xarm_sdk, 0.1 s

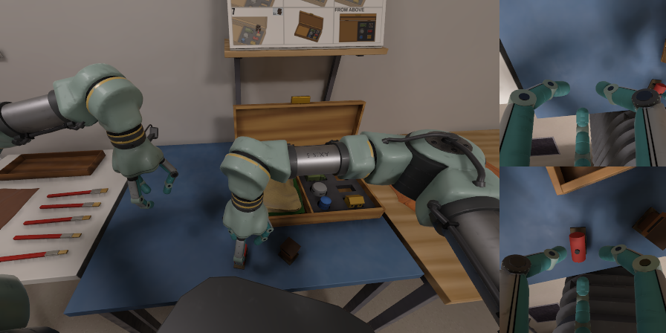R 339 100 76, -5 4 -100, -46 -89 -1, 48, tips 0 -32 147, 28 16 147, -28 16 147. L 362 331 161, 0 0 -100, 69 -73 0, 39, tips 0 28 146, 24 -14 146, -24 -14 147. Base. Head 15 40. Camera 107 25 521, 74 20 -65, 26 -97 0
right.set_servo_cartesian([339.1, 99.6, 76.1, -179.4, 3.4, -27.3])
right.set_gripper_position(287)
right.move_thumb(0.0, -31.7, 146.7)
right.move_index(27.6, 15.9, 146.5)
right.move_middle(-28.0, 16.2, 146.6)
left.set_servo_cartesian([362.5, 331.1, 160.9, -179.9, -0.1, 43.3])
left.set_gripper_position(233)
left.move_thumb(0.0, 27.6, 146.2)
left.move_index(23.6, -13.7, 146.2)
left.move_middle(-23.7, -14.0, 146.8)
base.move(0.0, 0.0, 0.0)
head.move(14.9, 39.9)

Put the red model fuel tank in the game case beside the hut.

right.set_servo_cartesian([330.3, 106.7, 75.7, -179.0, 3.9, -24.7])
right.move_thumb(0.0, -31.8, 146.6)
right.move_index(27.7, 16.1, 146.5)
right.move_middle(-28.1, 16.3, 146.6)
left.set_servo_cartesian([362.7, 330.7, 161.0, -179.9, -0.2, 43.3])
left.move_thumb(0.0, 27.1, 146.1)
left.move_index(23.6, -13.9, 146.1)
left.move_middle(-23.5, -14.0, 146.9)
base.move(0.0, 0.1, 0.0)
